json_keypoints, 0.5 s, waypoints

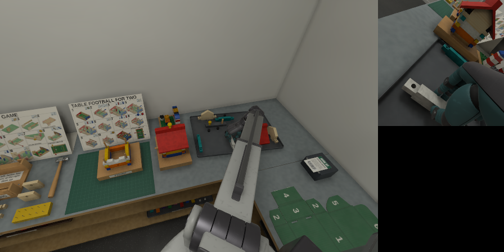R 440 -514 42, 0 0 -100, 47 88 0, 13, tips 15 33 122, 24 61 123, 6 61 123, -8 28 68, -17 30 59. Base. Head -36 46. Camera 18 122 912, 56 -40 -72, -58 -81 0
{"arm": {"points": [439.9, -514.0, 161.6, 432.0, -528.5, 41.6, 447.5, -499.5, 41.6], "thumb": [15.0, 33.2, 121.5], "index": [23.5, 60.9, 122.6], "middle": [6.0, 61.2, 122.7], "ring": [-7.8, 28.0, 67.7], "little": [-16.5, 30.0, 58.8]}, "base": [0.0, 0.0, 0.000], "head": [-0.622, 0.808]}

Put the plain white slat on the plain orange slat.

{"arm": {"points": [454.9, -510.0, 198.0, 449.9, -519.1, 78.0, 459.6, -501.0, 78.0], "thumb": [17.0, 51.2, 114.5], "index": [22.0, 50.7, 119.6], "middle": [5.5, 52.0, 118.7], "ring": [-7.9, 27.6, 65.6], "little": [-16.2, 30.5, 58.1]}, "head": [-0.620, 0.809]}
